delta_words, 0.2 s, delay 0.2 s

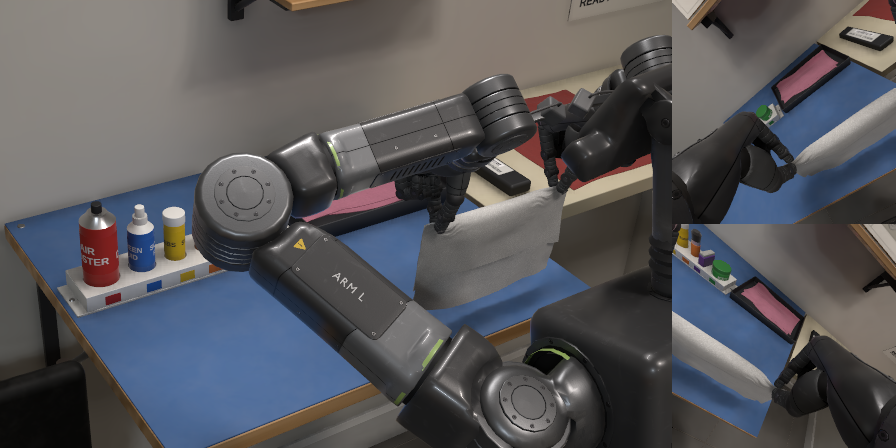R 333 702 1257, -2 100 0, -58 -1 81, 0, tips 15 32 124, 18 45 124, 6 45 63, -10 43 56, -22 42 51. L 161 702 1144, 1 100 1, 52 1 -85, 0, tips 15 -33 124, 18 -47 124, 6 -45 63, -10 -43 56, -22 -42 51. Base. Camera 880, 3 53 85, 100 -5 0

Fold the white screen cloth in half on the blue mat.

R left 8 down 20 away 11t502518494i503485493m500500500r500500500l501499500 L left 7 down 20 away 11t502482494i503517492m500501501r500500499l501501500 B500500500
